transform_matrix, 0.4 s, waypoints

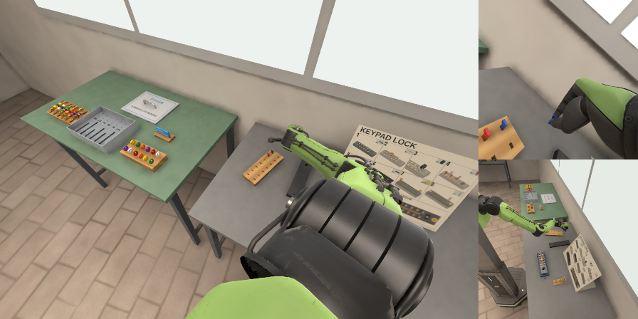R 386 -691 115, 4 -28 -96, 42 -87 27, 0, tips 15 38 124, 16 53 125, 6 44 65, -10 42 58. Base. Head -46 52. Camera 103 -55 801, 43 -45 -78, -72 -70 0
matrix: 0.906 0.421 0.045 0.386 0.416 -0.866 -0.278 -0.691 -0.078 0.270 -0.960 0.115; gripper: 0.000; thumb: 0.015 0.038 0.124; index: 0.016 0.053 0.125; middle: 0.006 0.044 0.065; ring: -0.010 0.042 0.058
base: 0.000 0.000 0.000
head: -0.799 0.900

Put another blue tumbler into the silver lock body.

matrix: 0.748 0.658 0.089 0.386 0.645 -0.689 -0.330 -0.683 -0.156 0.304 -0.940 0.129; thumb: 0.016 0.045 0.122; index: 0.017 0.046 0.123; ring: -0.010 0.041 0.059
